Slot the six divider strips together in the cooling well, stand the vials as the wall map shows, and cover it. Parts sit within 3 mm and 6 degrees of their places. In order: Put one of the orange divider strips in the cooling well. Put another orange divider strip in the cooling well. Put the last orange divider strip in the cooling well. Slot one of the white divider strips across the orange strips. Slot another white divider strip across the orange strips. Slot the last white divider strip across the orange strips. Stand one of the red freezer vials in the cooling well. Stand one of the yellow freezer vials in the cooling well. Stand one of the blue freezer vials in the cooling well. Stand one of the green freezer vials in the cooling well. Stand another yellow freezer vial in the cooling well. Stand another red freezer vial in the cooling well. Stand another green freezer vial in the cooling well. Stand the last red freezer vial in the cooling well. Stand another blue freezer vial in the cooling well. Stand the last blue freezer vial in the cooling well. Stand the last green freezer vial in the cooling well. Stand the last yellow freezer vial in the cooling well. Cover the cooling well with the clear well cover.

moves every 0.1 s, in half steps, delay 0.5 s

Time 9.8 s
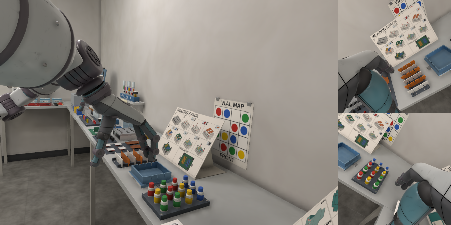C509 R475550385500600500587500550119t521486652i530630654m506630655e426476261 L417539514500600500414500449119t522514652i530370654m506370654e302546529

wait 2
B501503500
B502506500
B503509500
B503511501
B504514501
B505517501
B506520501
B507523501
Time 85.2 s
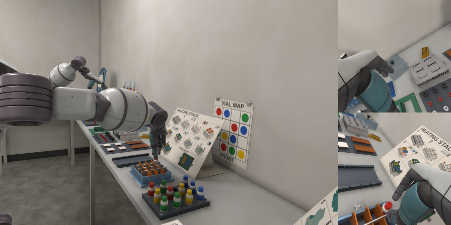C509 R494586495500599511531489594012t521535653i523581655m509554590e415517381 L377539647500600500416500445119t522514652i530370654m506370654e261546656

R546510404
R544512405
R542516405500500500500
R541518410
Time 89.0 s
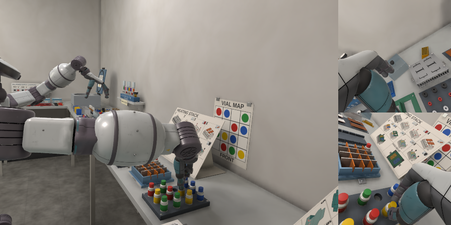C509 R519593440500599512531488594003t521540653i524573654m508554588e410532369 L377539647500600500416500445119t522514652i530370654m506370654e261546656

R451442578m500501497
R446464590e492474500
R444484595
R442498597m500501498
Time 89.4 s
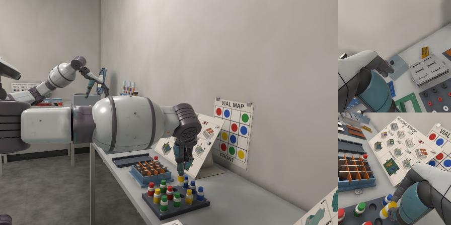C509 R518579442501599512531488594003t521540653i524573654m508554584e409528369 L377539647500600500416500445119t522514652i530370654m506370654e261546656

R442510596
R444520595
R444526591
R449530585
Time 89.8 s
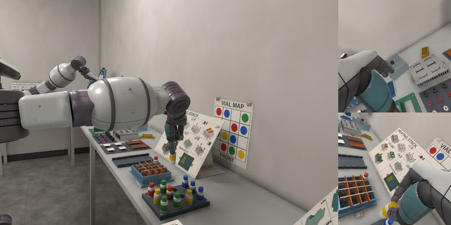C509 R507566460501599512531489594003t521540653i524573654m509555580e408522369 L377539647500600500416500445119t522514652i530370654m506370654e261546656

R455528572
R464526559
R475518541
R485514526
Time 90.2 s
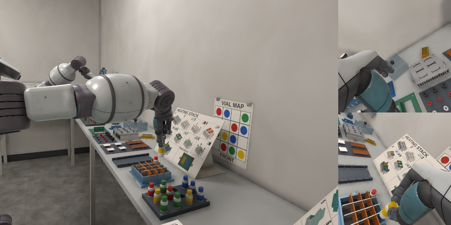C509 R497567477501599512531489594004t521540653i524573654m509556578e408519371 L377539647500600500416500445119t522514652i530370654m506370654e261546656

R493508513
R495504506
hold
hold
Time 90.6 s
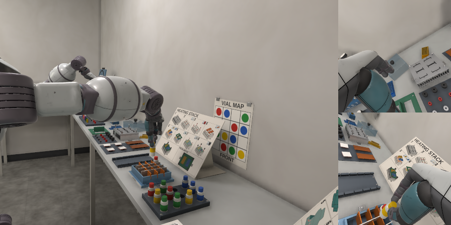C509 R487573494501599512531489594004t521540653i524573654m509556578e410515375 L377539647500600500416500445119t522514652i530370654m506370654e261546656

hold
R502514499496500501500
R503530501494500502500
R503544501494500502500
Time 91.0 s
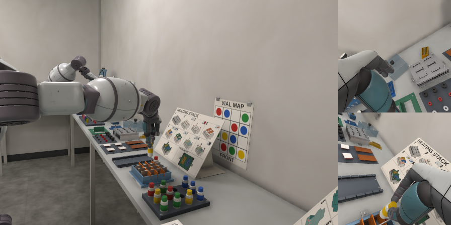C509 R486575496501599512531488594004t521540653i524573654m509556578e411515376 L377539647500600500416500445119t522514652i530370654m506370654e261546656

R503550501
R502550499
R499548498
R500538500
R500530500
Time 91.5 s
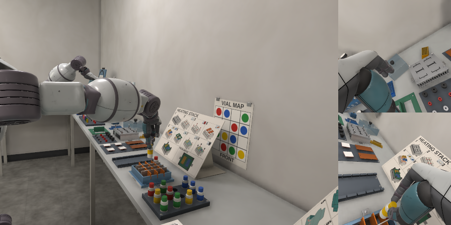C509 R486578496500600510531491595004t521540653i524573654m509556578e412515377 L377539647500600500416500445119t522514652i530370654m506370654e261546656

R500518500
R500508500t502508498i501493498
R500504500t500503499i500498499
R500504500t500499500i500501500
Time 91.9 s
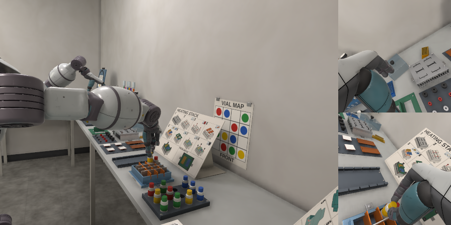C509 R486587496500600509531491595004t521540653i524573654m509556578e413517378 L377539647500600500416500445119t522514652i530370654m506370654e261546656

hold
Rt500499500
Rt500499500i500501500
Rt500497500i499503500
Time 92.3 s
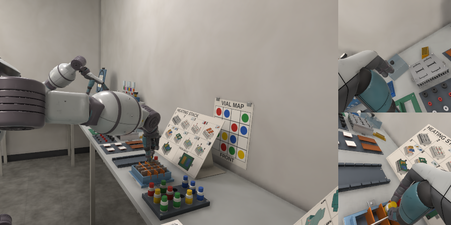C509 R486592496500600509531491595004t521540653i524573655m509556578e414518378 L377539647500600500416500445119t522514652i530370654m506370654e261546656

Rt500496500i499504500
Ri499504500m500500502
R500498500t500499500i499504500
R501486497m500499509
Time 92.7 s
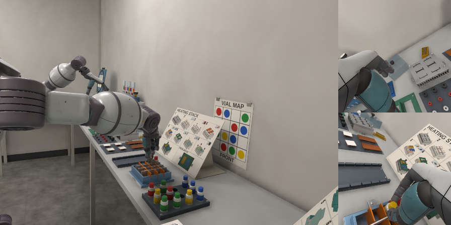C509 R486592496500600509531491595007t521538653i524575655m509556578e414518378 L377539647500600500416500445119t522514652i530370654m506370654e261546656

R505472494m500497508
R514456485m500499509
R525448473502500499500m500500506
R546452452m500502504
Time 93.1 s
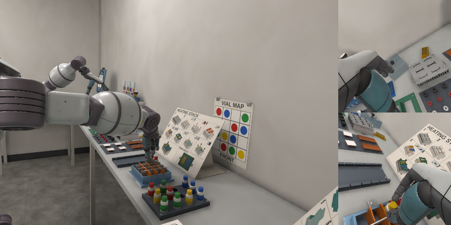C509 R486592496500600509531491595012t521535653i523579655m509556579e414518378 L377539647500600500416500445119t522514652i530370654m506370654e261546656

R565468434m500501503
R576490422502500499500
R579506419
R579516419502500499500
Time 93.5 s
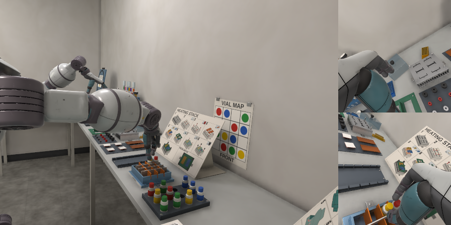C509 R487587495500600509531491595012t521535653i523581655m509553588e413518377 L377539647500600500416500445119t522514652i530370654m506370654e261546656

R577520424
R572526427
R565526434
R554524445500500500500
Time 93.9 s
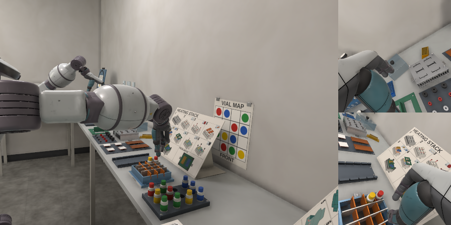C509 R499580483500599511531490594013t521535653i523581655m509555593e412520375 L377539647500600500416500445119t522514652i530370654m506370654e261546656

R541520458
R527516473
R516510483499502498500
hold
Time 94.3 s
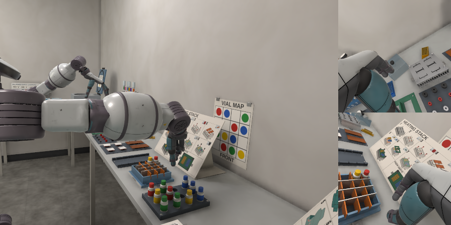C509 R514584467500599512531489594013t521535653i523581655m509555593e415525376 L377539647500600500416500445119t522514652i530370654m506370654e261546656

hold
R500500500
hold
hold
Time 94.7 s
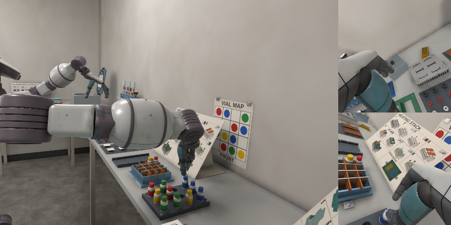C509 R523588457499599512531489594013t521535653i523581655m509555593e418527380 L377539647500600500416500445119t522514652i530370654m506370654e261546656

hold
R500516500
R500530500
R500536500
R501526502
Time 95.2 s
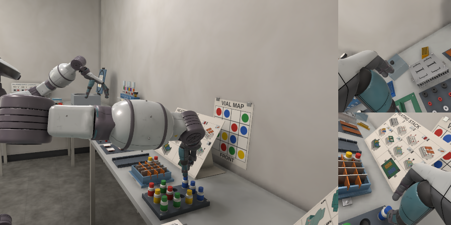C509 R524589456500599512532488594013t521535653i523581655m509555593e418528379 L377539647500600500416500445119t522514652i530370654m506370654e261546656

R500514500
hold
R500500500
Ri500499500
Rt501504500i501495500
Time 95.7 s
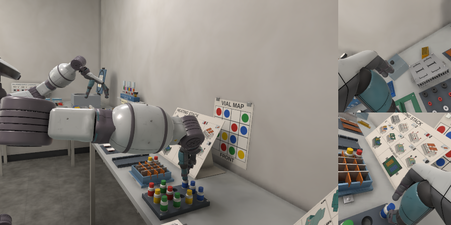C509 R524594456500599512532489594013t521535653i523581655m509555593e418529380 L377539647500600500416500445119t522514652i530370654m506370654e261547656

hold
Ri500495500
Rt500503500i500495500
Ri500495500
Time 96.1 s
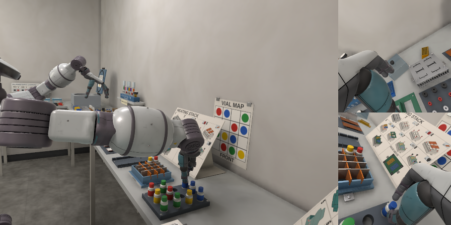C509 R524595456500599512532488594013t521535653i523581655m509555593e418530380 L377539647500600500416500445119t522514652i530370654m506370654e261546656

Rt500498500i500499500
Rt500503499i500496498m500500499
Rt501508498i501492497m500499496
Rt501512497i502490497
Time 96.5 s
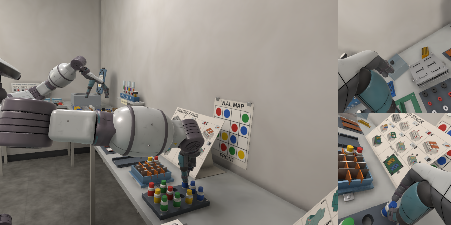C509 R524595456500599512532488594006t521539653i524576655m509555593e418530380 L377539647500600500416500445119t522514652i530370654m506370654e261546656

R500498500m500500496
R500486500m500500496
R498470501i501490497m500500496
R497448503m500500496
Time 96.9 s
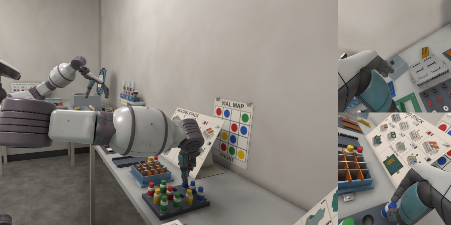C509 R524595456500599512532488594004t521539653i524573654m509555591e418530380 L377539647500600500416500445119t522514652i530370654m506370654e261546656

R493430511m500500496
R479414527500498500500
R466412544t502511497m500500496
R450422562e483464493
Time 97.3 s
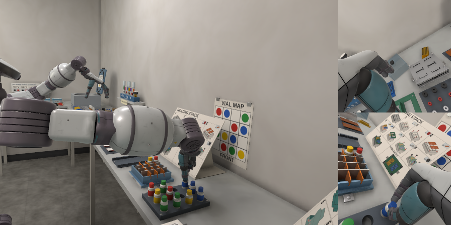C509 R524594456500599512532488594003t521540653i525573655m509554587e418529380 L377539647500600500416500445119t522514652i530370654m506370654e261547656

R440442575e486464496
R434466585m500501498
R433484588
R434502585
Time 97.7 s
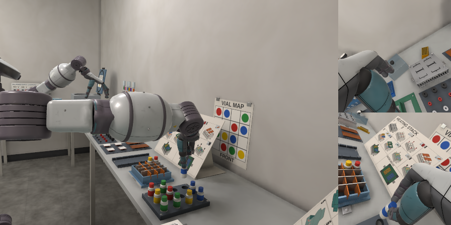C509 R520577461501599512531488594003t521540653i524573654m509554582e416523379 L377539647500600500416500445119t522514652i530370654m506370654e261546656

R440512577
R452520561
R464524545
R479524525
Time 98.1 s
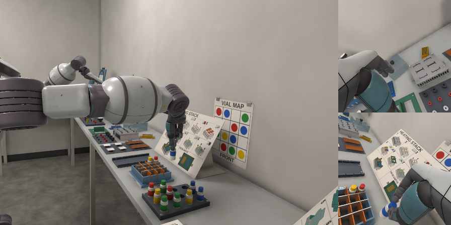C509 R508569478501599512531489594004t521540653i524573655m509555579e414517378 L377539647500600500416500445119t522514652i530370654m506370654e261546656

R491520511
R499510503
hold
hold
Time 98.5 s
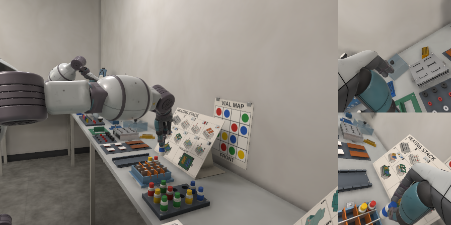C509 R497572491501599512531488594004t521540653i524573655m509555578e413515379 L377539647500600500416500445119t522514652i530370654m506370654e261546656

R501514504496500501500
R502530506492500502500
R501544504
R501550502
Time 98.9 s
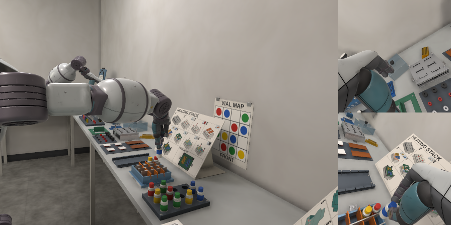C509 R496575493501599512531488594004t521540653i524573655m509555578e414516379 L377539647500600500416500445119t522514652i530370654m506370654e261546656

R499552498
R499548498
R499540498
R500530500
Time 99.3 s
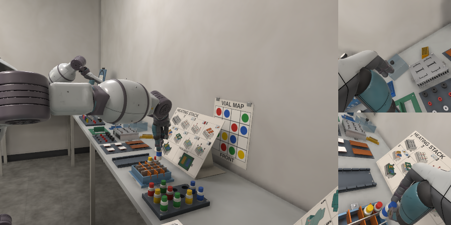C509 R496578493500600509531491595004t521540653i524573655m509555578e415515381 L377539647500600500416500445119t522514652i530370654m506370654e261546656

R501518502
R500510500t502508498i501493498
Rt500503499i500498499
R500502500t500499500i500501500
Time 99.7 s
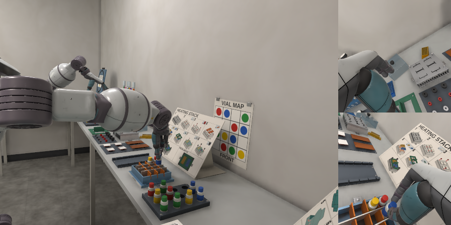C509 R496589493499600509531491595004t521540653i524573655m509555578e416518381 L377539647500600500416500445119t522514652i530370654m506370654e261547656

hold
Rt500499500
Rt500499500i500501500
Rt500497500i499503500
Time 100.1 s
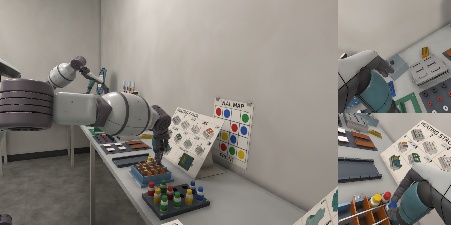C509 R496592493499600509531492595004t522540653i524573655m509555578e417519381 L377539647500600500416500445119t522514652i530370654m506370654e261546656

Rt500496500i499504500
Rt500497500i499505500m500500502
R500498500t500499500m500499506
R499488498i500503500m500499505
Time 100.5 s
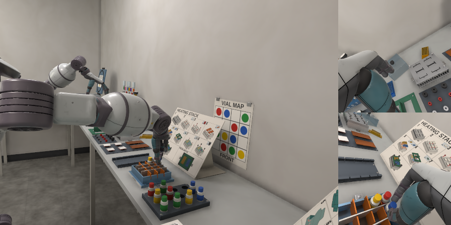C509 R496592493499600509531491595007t521538653i524575655m509555578e417519381 L377539647500600500416500445119t522514652i530370654m506370654e261546656

R500476494m500499509
R502464480m500500506
R505458461m500501505
R508464437502500499500m500500503
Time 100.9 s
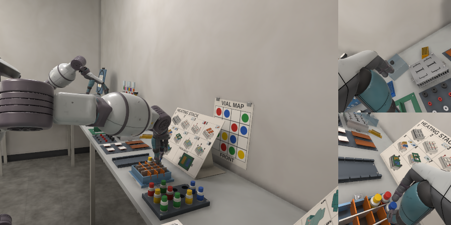C509 R496592493500600509531491595012t521534653i523580655m509555581e417519381 L377539647500600500416500445119t522514652i530370654m506370654e261547656

R511476415m500500503
R512492402502502499500
R513502402m500500502
R512512402
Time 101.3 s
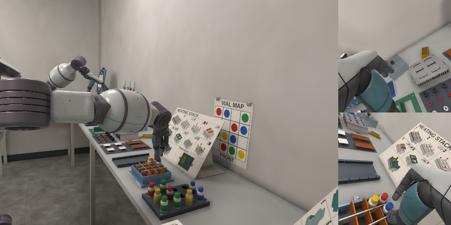C509 R497585489500600509531491595013t521535653i523581655m509554589e415519379 L377539647500600500416500445119t522514652i530370654m506370654e261547656

R512516404500500500500
R512518410502500499500
R511520419
R508518432
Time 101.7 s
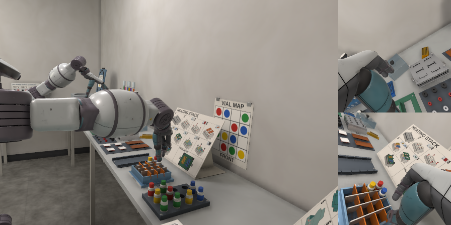C509 R498582474501599511531490594013t521535653i523581655m509554592e410524370 L377539647500600500416500445119t522514652i530370654m506370654e261547656

R507514448
R504510465500500500500
R502506480
R501504491
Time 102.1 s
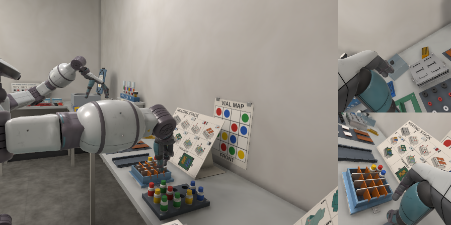C509 R501586453501599512531488594013t521535653i523581655m509554593e402536360 L377539647500600500416500445119t522514652i530370654m506370654e261547656

hold
hold
hold
R500516500
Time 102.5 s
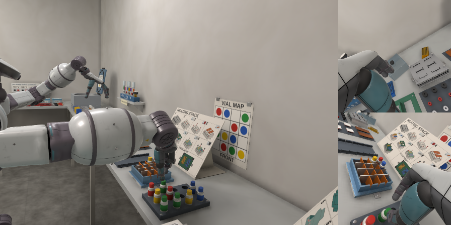C509 R502589445501599513531488594013t521535653i523581655m509554593e400539357 L377539647500600500416500445119t522514652i530370654m506370654e261547656

R501532502501500502500
R501536502
R503526501
R500514500
hold
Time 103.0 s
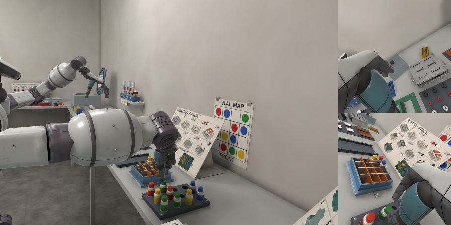C509 R502589445501599512531488594013t521535653i523581655m509554593e400540357 L377539647500600500416500445119t522514652i530370654m506370654e261546656

hold
Ri500499500
Rt500504500i500496500
hold
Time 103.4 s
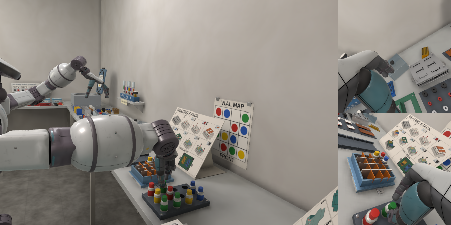C509 R502595445500599513531488594013t521535653i523581655m509554593e400540357 L377539647500600500416500445119t522514652i530370654m506370654e261546656

Ri500495500
Rt500503500i500495500
Ri500495500
Rt500503500i501495500
Rt500501500i500497499
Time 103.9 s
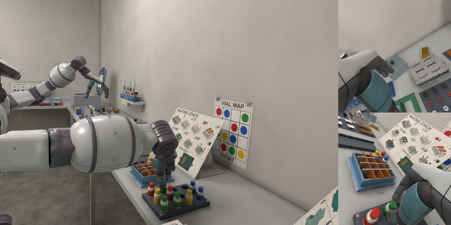C509 R502595445500599513531488594010t521536653i523579655m509554593e400540357 L377539647500600500416500445119t522514652i530370654m506370654e261546656

Rt501506499i501494498m500500497
Rt501510497i501490496m500499496
R500498500t501511497
R500488500t501512497i502489497m500500496
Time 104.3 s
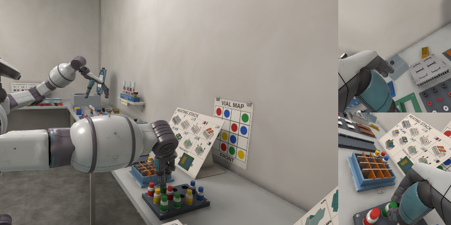C509 R502595445500599513531488594005t521539653i524574655m509554593e400540357 L377539647500600500416500445119t522514652i530370654m506370654e261546656

R500472500m500500496
R499452503m500500496
R496434508m500500496
R488418523
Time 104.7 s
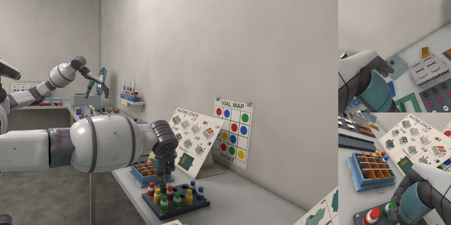C509 R502595445500599513532488594003t521540653i524573654m509553589e400540357 L377539647500600500416500445119t522514652i530370654m506370654e261547656

R480410538t502511497m500500496
R470420559
R463440576m500501497
R456466589
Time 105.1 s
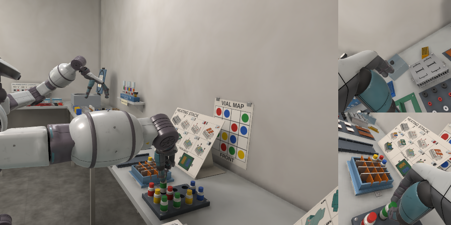C509 R502587445500599513532488594003t521540653i524573655m509554584e400539357 L377539647500600500416500445119t522514652i530370654m506370654e261546656

R454482594
R452500595m500501499
R454510594500500500500
R456518589
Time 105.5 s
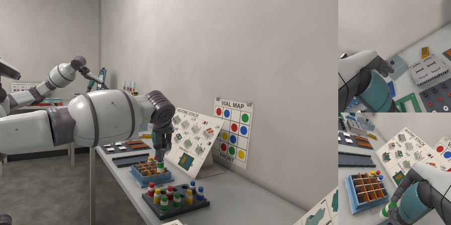C509 R496571456500599512532488594003t521540653i524573655m509554580e401533359 L377539647500600500416500445119t522514652i530370654m506370654e261546656

R460520581
R466520567
R474518552
R483514533
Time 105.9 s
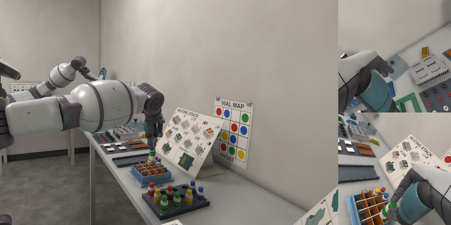C509 R487570475500599512532489594004t521540653i524573655m509555579e404526363 L377539647500600500416500445119t522514652i530370654m506370654e261546656

R489510518
R496504508
hold
hold
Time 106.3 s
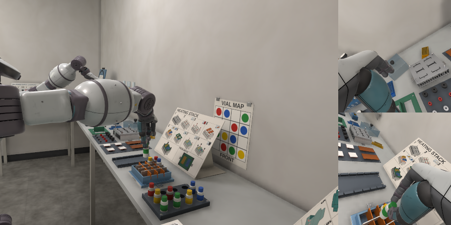C509 R481573489500599512532489594004t521540653i524573655m509556579e406522367 L377539647500600500416500445119t522514652i530370654m506370654e261546656

R501514502498498501500
R501528504496498501500
R503544501496500501500
R502550499
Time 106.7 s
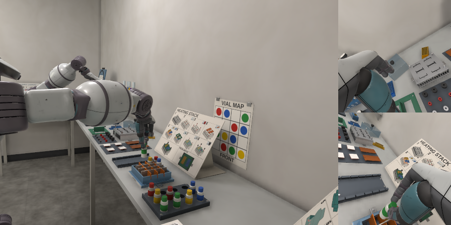C509 R479575492500599512532488594004t521540653i524573655m509556579e407520369 L377539647500600500416500445119t522514652i530370654m506370654e261546656

R500552500t503512497
R500548500
R500540500
R500530500
R500516500
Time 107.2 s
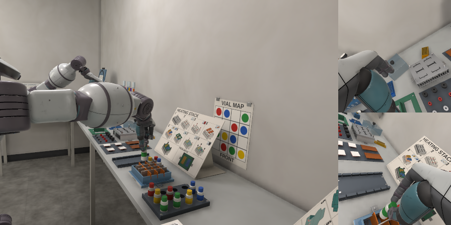C509 R479581493500599510531491595004t521540653i524573655m509556579e408521370 L377539647500600500416500445119t522514652i530370654m506370654e261547656

R500508500t502509498i501492498
R500504500t500503499i500497499
R500504500t500499500i500500499
Ri500501500
